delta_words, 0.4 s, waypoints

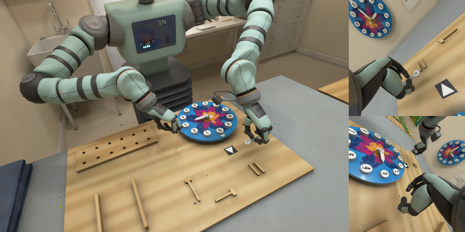R -60 411 436, 0 100 1, 89 0 -45, 9, tips 14 24 91, 15 55 92, 5 37 62. L 192 413 376, 0 100 0, -55 0 84, 0, tips 15 -29 91, 16 -46 92, 5 -37 55. Base. Camera 480, -7 62 78, 99 10 0

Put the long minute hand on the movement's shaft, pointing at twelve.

R right 0 open 1t500500500i500500499m500500500 L left 37 up 11 away 43 cw 34t500496498i501504498m500500500 B500500500
